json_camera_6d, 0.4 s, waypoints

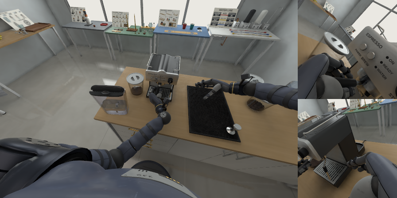R 318 -52 604, -81 44 40, -12 -78 61, 96, tips 15 -11 123, 21 102 125, 4 104 125, -13 105 122, -28 103 103. L 67 -67 679, 40 -62 67, 91 35 -22, 9, tips 14 -37 125, 23 -66 125, 4 -57 122, -12 -75 122, -27 -77 109. Base. Head 14 52. Camera 648, 0 -62 -79
{"right": {"position": [0.318, -0.052, 0.604], "rotation": [-0.577, -0.447, -0.684, -0.123, -0.780, 0.614], "gripper": 0.096, "thumb": [0.015, -0.011, 0.123], "index": [0.021, 0.102, 0.125], "middle": [0.004, 0.104, 0.125], "ring": [-0.013, 0.105, 0.122], "little": [-0.028, 0.103, 0.103]}, "left": {"position": [0.067, -0.067, 0.679], "rotation": [0.103, -0.696, -0.710, 0.910, 0.354, -0.215], "gripper": 0.009, "thumb": [0.014, -0.037, 0.125], "index": [0.023, -0.066, 0.125], "middle": [0.004, -0.057, 0.122], "ring": [-0.012, -0.075, 0.122], "little": [-0.027, -0.077, 0.109]}, "base": [0.000, 0.000, 0.000], "head": [0.251, 0.908]}

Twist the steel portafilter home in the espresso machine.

{"right": {"position": [0.318, -0.052, 0.604], "rotation": [-0.577, -0.446, -0.684, -0.123, -0.780, 0.613], "gripper": 0.096, "thumb": [0.015, -0.011, 0.123], "index": [0.021, 0.104, 0.125], "middle": [0.004, 0.104, 0.125], "ring": [-0.013, 0.105, 0.122], "little": [-0.028, 0.103, 0.103]}, "left": {"position": [0.073, -0.066, 0.678], "rotation": [0.092, -0.698, -0.710, 0.948, 0.279, -0.151], "gripper": 0.000, "thumb": [0.019, -0.064, 0.115], "index": [0.022, -0.051, 0.121], "middle": [0.005, -0.049, 0.117], "ring": [-0.012, -0.075, 0.122], "little": [-0.027, -0.077, 0.109]}, "base": [0.000, 0.000, 0.000], "head": [0.251, 0.908]}
